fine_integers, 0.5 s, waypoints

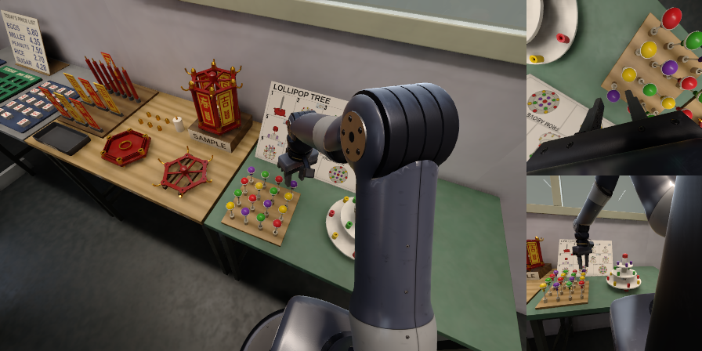R 470 290 130, 0 0 -100, -80 59 0, 41. Base. Camera 9 186 757, 55 26 -80, 42 -91 0
46977,29043,12955,14133,-28002,47,4125,0,0,0

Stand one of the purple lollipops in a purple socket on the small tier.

47438,29179,9426,14130,-27999,50,4125,9,12,5
